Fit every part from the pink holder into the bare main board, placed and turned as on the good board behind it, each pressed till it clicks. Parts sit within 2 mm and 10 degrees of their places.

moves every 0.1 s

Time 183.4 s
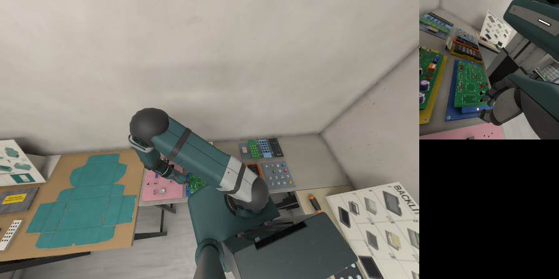C557 R462701313510599509584497447018t515530625i524563626m506563626e465569306

R440501523
R441501522
R447501520
R454501517501500500500
R465503513
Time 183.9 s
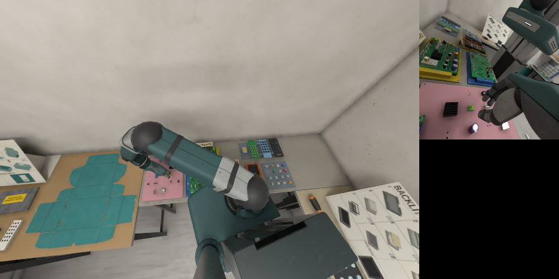C557 R434701324511599510584496446018t515530625i524563626m506563626e458584308

R475506509
R487510505
R495512502
R499511500
R500509500
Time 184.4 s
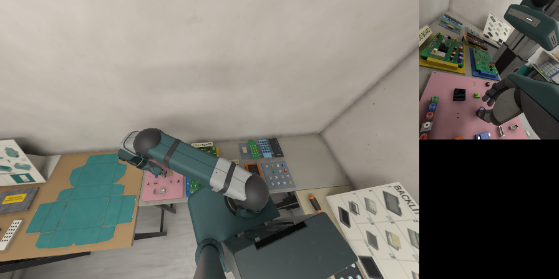C557 R429707326510599510584497446018t515530625i524563626m506563626e456593309

R500505500
hold
hold
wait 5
R500500499t500498500i500502500m500502500
R499501498
